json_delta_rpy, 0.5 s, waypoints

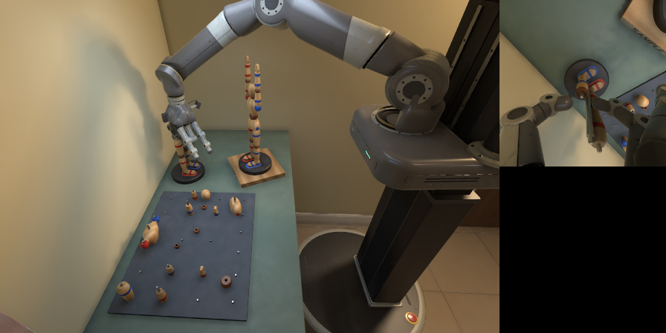R 732 -236 134, 5 4 -100, -74 67 -1, 31, tips 0 -28 158, 30 124 158, 0 26 160, -30 124 157. Base. Camera 432 596 692, 4 -77 -63, -100 -2 -4

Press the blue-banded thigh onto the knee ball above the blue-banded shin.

{"arm": {"position": {"x": -0.3, "y": 0.3, "z": 57.6}, "rotation": {"roll": -0.4, "pitch": 0.6, "yaw": -0.6}, "thumb": {"thumb_x": 0.0, "thumb_y": 0.1, "thumb_z": 0.1}, "index": {"index_x": 0.0, "index_y": 0.4, "index_z": -0.4}, "middle": {"middle_x": 0.0, "middle_y": 0.4, "middle_z": -0.1}, "ring": {"ring_x": 0.0, "ring_y": -0.2, "ring_z": 0.1}}, "base": {"forward": 0.2, "left": 0.0, "turn_left": 0.1}}
